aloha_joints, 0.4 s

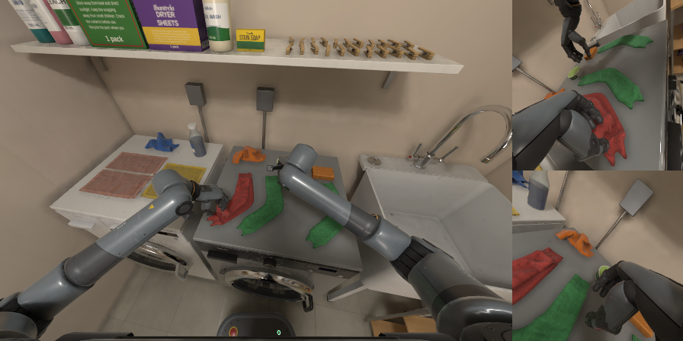R joints 31 36 -43 108 19 -79 54, 599 -109 958, 0 1 -100, 100 2 0, 37, tips 16 20 123, 26 74 125, 6 74 125, -15 74 121. L joints 9 50 -29 127 50 -67 -1, 468 149 922, -4 4 -100, -64 77 5, 28, tips 17 -25 124, 25 -69 125, 6 -69 125, -15 -69 121. Torso joints 721. Base. Head 0 46. Camera 131 0 1477, 70 0 -72, 0 -100 0
[0.154, 0.875, -0.500, 2.225, 0.873, -1.175, -0.023, 0.29, 0.017, -0.025, 0.124, 0.025, -0.069, 0.125, 0.006, -0.069, 0.125, -0.015, -0.069, 0.121, 0.546, 0.628, -0.744, 1.885, 0.338, -1.382, 0.944, 0.39, 0.016, 0.020, 0.123, 0.026, 0.074, 0.125, 0.006, 0.074, 0.125, -0.015, 0.074, 0.121, 0.721, 0.000, 0.000, 0.000, 0.001, 0.799]

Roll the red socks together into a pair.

[0.094, 0.894, -0.462, 2.250, 0.883, -1.116, -0.055, 0.28, 0.017, -0.024, 0.124, 0.025, -0.069, 0.125, 0.006, -0.069, 0.125, -0.014, -0.069, 0.121, 0.546, 0.628, -0.745, 1.887, 0.337, -1.384, 0.944, 0.39, 0.016, 0.020, 0.124, 0.026, 0.073, 0.124, 0.006, 0.073, 0.125, -0.015, 0.074, 0.121, 0.721, 0.000, 0.000, 0.000, 0.001, 0.799]
